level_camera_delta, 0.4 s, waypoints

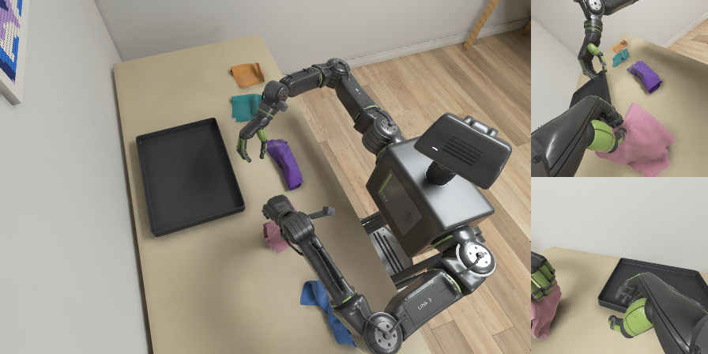R -30 891 626, 13 81 -57, -94 -7 -32, 30, tips 15 25 124, 21 70 125, 4 70 125, -13 71 122, -27 73 109. L 54 924 422, -2 100 7, 37 7 -93, 0, tips 16 -45 121, 20 -60 125, 4 -58 124, -13 -53 122, -28 -56 109. Base. Camera 1835, 0 85 52, 100 0 0

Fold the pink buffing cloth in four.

R506502483483498494501t500500500i500501500m500499500r500499500l500499500 L499463477505502502500t500491496i500511496m500504498r500500500 B500500500
